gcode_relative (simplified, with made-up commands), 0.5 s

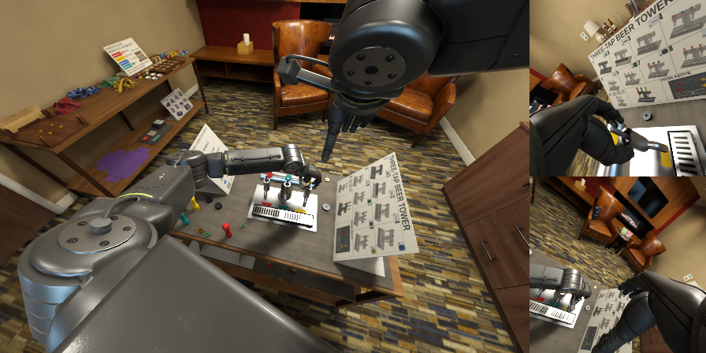R 408 56 569, 0 0 -100, 100 0 0, 81, tips 13 -10 103, 18 89 104, 3 90 105, -11 90 102, -24 88 86. L 567 92 220, 2 0 -100, -79 61 -1, 36, tips 13 -15 105, 20 -64 106, 6 -64 106, -8 -34 53, -18 -33 48. Base. Camera 121 39 774, 56 32 -77, 49 -87 0

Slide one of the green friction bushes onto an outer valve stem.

T2 G91 G1 X-0.4 Y0.0 Z24.7 A0.0 B0.0 C0.0 S36.4
T2 M100 (ring) 0.0 0.2 2.9
